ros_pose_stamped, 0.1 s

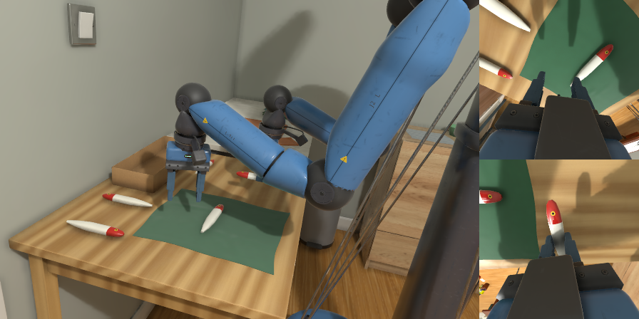R 367 -69 840, 7 -2 -100, 22 -97 3, 23. L 489 167 851, 4 -1 -100, -87 -49 -3, 54. Base. Camera 170 798 1220, 28 -89 -36, -94 -33 11
right_pose: {position: {x: 0.3667, y: -0.0688, z: 0.8403}, orientation: {x: 0.993, y: 0.114, z: 0.031, w: 0.013}}
right_gripper: {position: 0.0233}
left_pose: {position: {x: 0.4892, y: 0.1672, z: 0.8508}, orientation: {x: -0.862, y: 0.507, z: -0.020, w: 0.007}}
left_gripper: {position: 0.0543}
base: {forward: 0.0000, left: 0.0000, turn_left: 0.000}

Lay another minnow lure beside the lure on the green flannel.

right_pose: {position: {x: 0.3706, y: -0.0504, z: 0.8413}, orientation: {x: 0.981, y: 0.187, z: 0.040, w: 0.031}}
right_gripper: {position: 0.0150}
left_pose: {position: {x: 0.5092, y: 0.1828, z: 0.8521}, orientation: {x: -0.898, y: 0.440, z: -0.011, w: 0.006}}
base: {forward: -0.0001, left: -0.0001, turn_left: 0.000}
